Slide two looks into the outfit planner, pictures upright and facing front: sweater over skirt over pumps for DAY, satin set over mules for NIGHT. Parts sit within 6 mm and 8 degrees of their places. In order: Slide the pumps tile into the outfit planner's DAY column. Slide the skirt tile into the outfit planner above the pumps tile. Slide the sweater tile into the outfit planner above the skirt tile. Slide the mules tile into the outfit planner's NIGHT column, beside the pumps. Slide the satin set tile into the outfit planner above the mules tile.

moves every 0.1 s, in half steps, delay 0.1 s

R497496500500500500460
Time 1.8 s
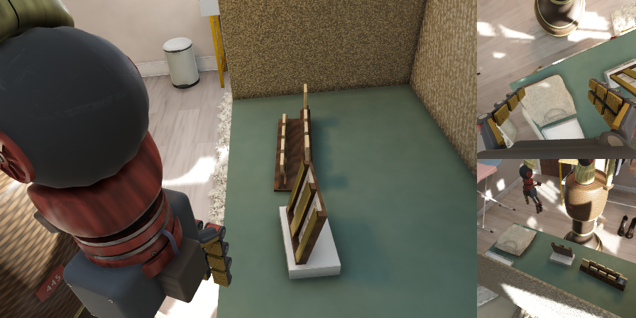C540 R472592288500600500539500592132e408447322

R500496506500500500460
R504498518500500500460
R510498535
R519498552500502500500
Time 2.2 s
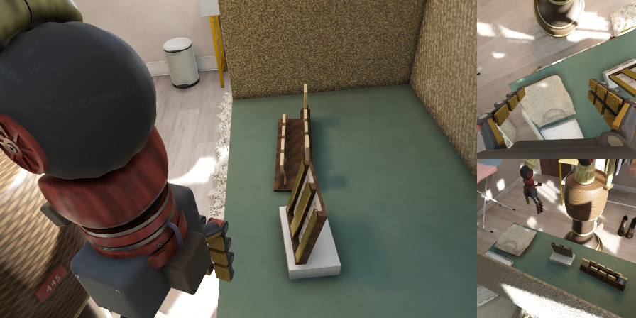C540 R473593290499600500539500592131e408447323

R527496572501506499460
R532496590501508499460
R536492600501512499460
R537490607501518499460
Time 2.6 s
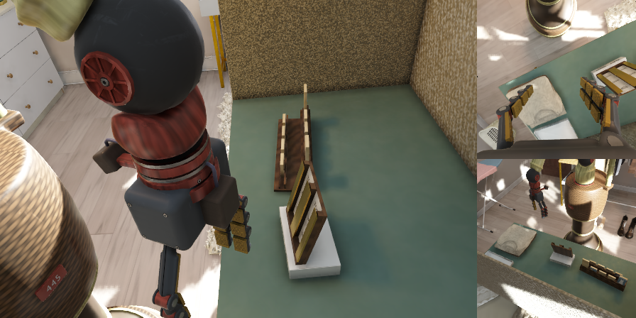C540 R479592307499600500543500590100e410446329

R539486609501526499460
R539484609501530499460
R540484607501532499460
R539482609503532500463
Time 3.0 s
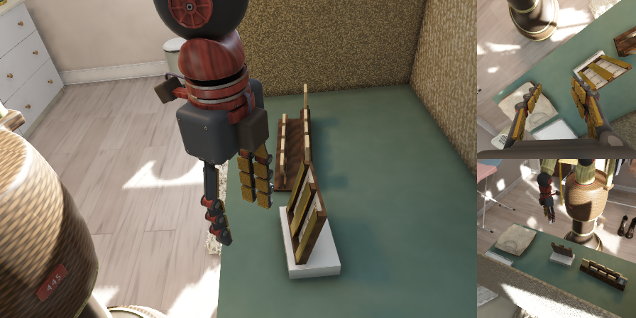C540 R488590330500600499560501580063e413446340

R539480609503534500500
R539480609503534497500
R539480609503534497500
R539482609503534500500
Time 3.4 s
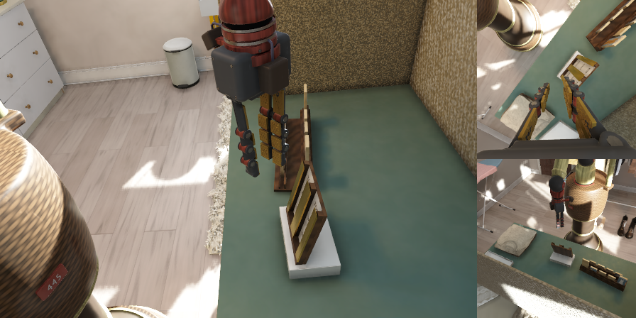C540 R497587353500600499578500563030e417447349

R540484607503532500500
R542486609501532499500
R539488609503534497500
R539492609503534497500
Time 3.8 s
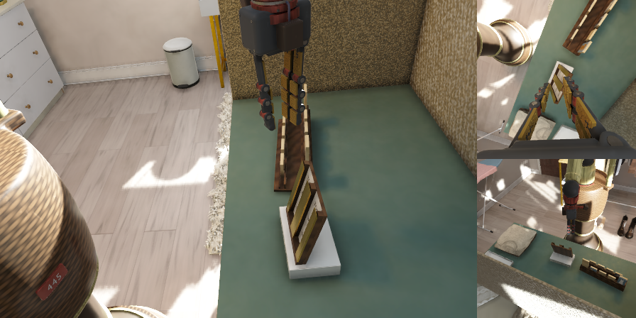C540 R507584377500600499591501542031e423451360

R539502606503534500500
R539512606503532500500
R539528603501532499500
R536544597503534497500
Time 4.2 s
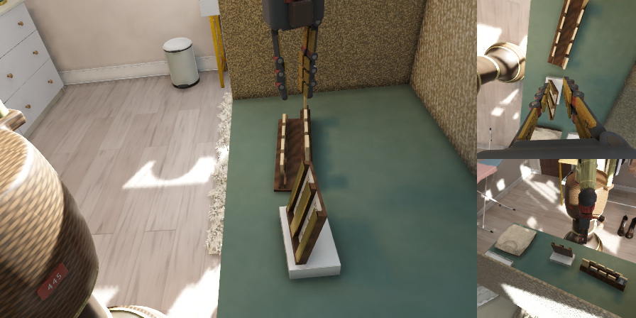C540 R516586400500600499598500519031e430458371

R530564583503532497500
R524580569503528497500
R517596551501524499500
R512602534501520499500
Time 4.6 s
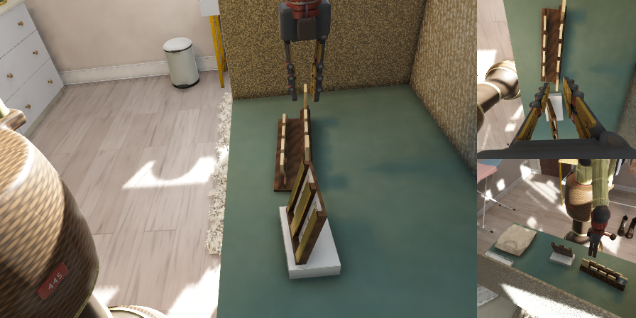C540 R523602418500600499600500496031e440471382

R507596518503514497500
R503584508503508497500
R500566503
R500550500
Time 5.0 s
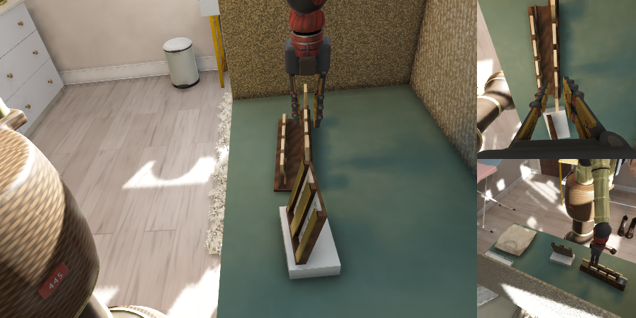C540 R524622422500600500599500487031e447486387

R499532499
R499518499
R499506499
hold
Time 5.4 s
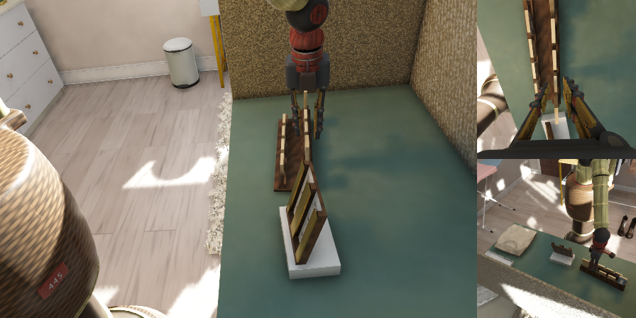C540 R525629422501600500599499487031e449491388

hold
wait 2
R496496499
R494494497
R494492497
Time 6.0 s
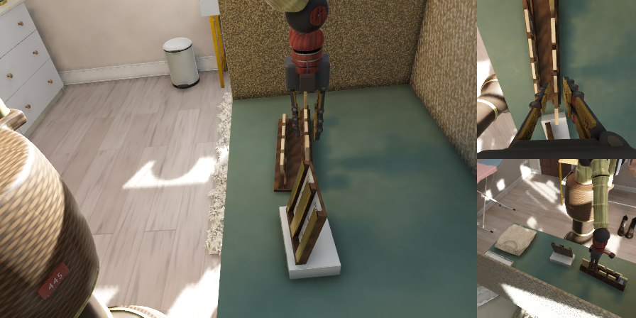C540 R524629422501600500599499487031e449492388

hold
hold
hold
R499506499499502501500
R496516499
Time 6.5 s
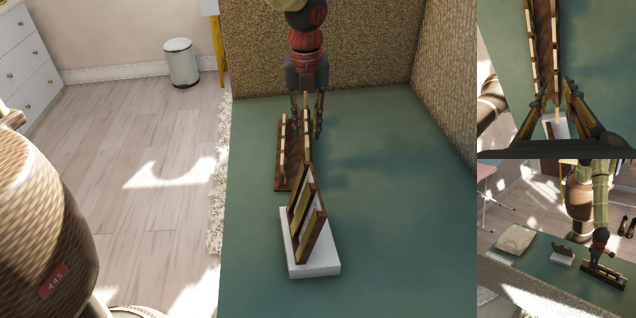C540 R524628422501600500599499487031e449491388

R494522497500502503500
R496522499
R497520497500500500500
R496518499499500499470
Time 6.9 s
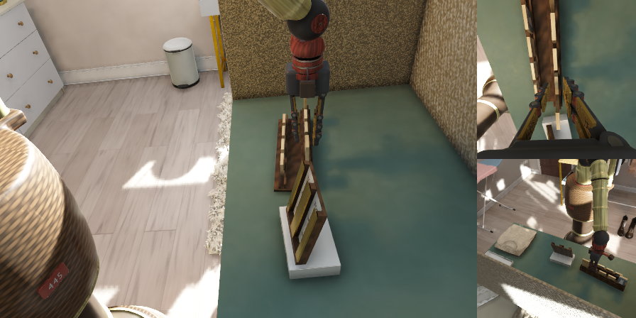C540 R524633422499600500599501486031e451495389

R497512500
hold
R499496499
R497496497
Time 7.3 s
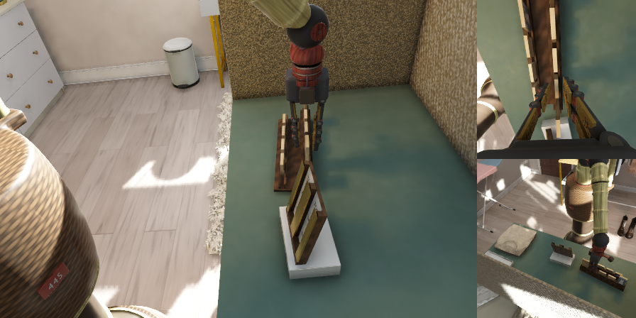C540 R524637422499600499599501486031e451497390

hold
hold
hold
hold
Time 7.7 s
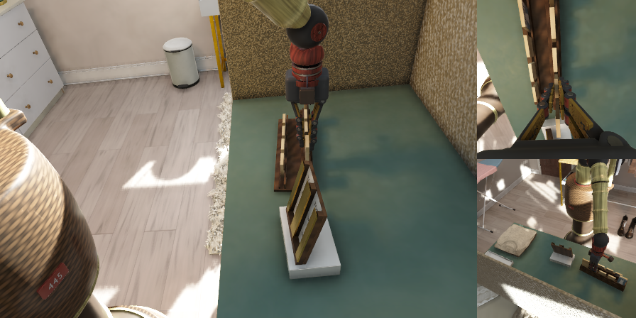C540 R524637422499600499599501486008e451497390

R497488500
R497480500
R499466499
R497454497
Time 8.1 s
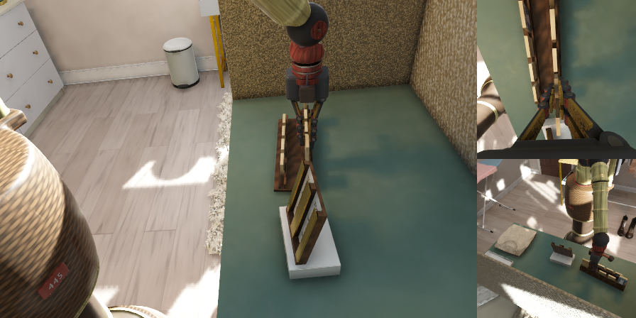C540 R524635422499600499599501486007e451496389

R497438497
R496422499501498501500
R499406496501488501500
R499396490500474503500
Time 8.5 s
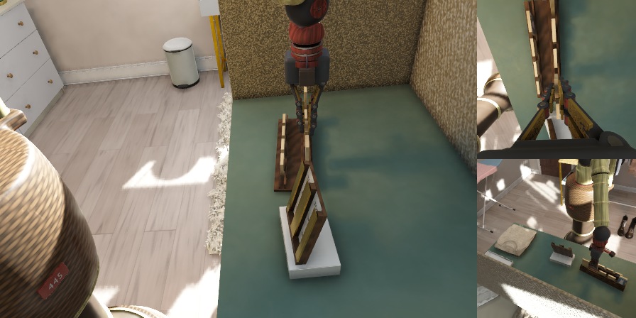C540 R524623422500600500599500486007e448488388

R498404484500450506500
R498418479501426507500
R498436473503412508500
R500446469503408508500
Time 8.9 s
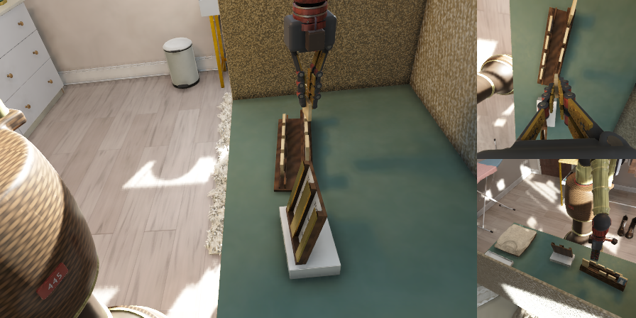C540 R524604419497600500598503521007e444477384

R498452465504410507500
R498454462507410507500
R498458456507408507500
R497464452507408507500
